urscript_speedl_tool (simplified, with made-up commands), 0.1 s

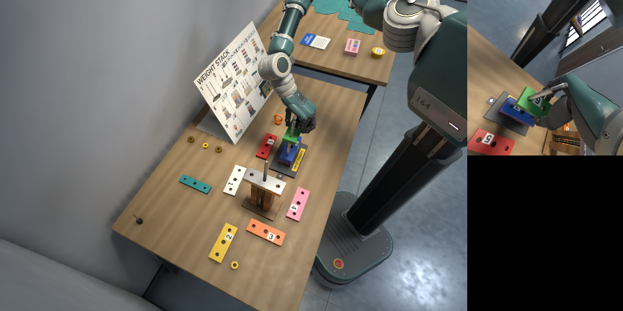R 187 685 581, -4 99 -12, 89 -1 -45, 38, tips 15 11 125, 24 64 125, 6 64 125, -10 40 59, -21 38 54. Base. Camera 868, -3 82 57, 100 4 0

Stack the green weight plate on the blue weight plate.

speedl(in_tool([0.024, -0.002, 0.189, 0.00, 0.00, 0.00]), a=5)
rq_move(194)
set_thumb([0.000, 0.000, 0.000])
set_index([0.000, 0.000, 0.000])
set_middle([0.000, 0.000, 0.000])
set_ring([0.000, 0.000, 0.000])
set_little([0.000, 0.000, 0.000])
set_base([0.000, 0.000, 0.00])
